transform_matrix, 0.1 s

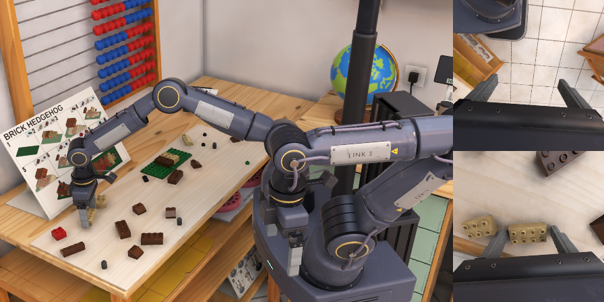R 618 -363 27, 0 0 -100, 28 96 0, 79. L 242 270 337, 0 0 -100, 0 100 0, 110. Base. Camera 564 1016 1021, -23 -83 -50, -97 26 1
right matrix: -0.960 0.281 0.002 0.618 0.281 0.960 -0.004 -0.363 -0.003 -0.003 -1.000 0.027; gripper: 0.079
left matrix: -1.000 0.000 -0.002 0.242 0.000 1.000 0.001 0.270 0.002 0.001 -1.000 0.337; gripper: 0.110
base: 0.000 0.000 0.000

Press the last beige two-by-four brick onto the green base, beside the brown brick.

right matrix: -0.960 0.281 0.001 0.617 0.281 0.960 -0.004 -0.363 -0.002 -0.004 -1.000 0.026; gripper: 0.039
left matrix: -1.000 0.000 -0.001 0.242 0.000 1.000 0.001 0.270 0.001 0.001 -1.000 0.337
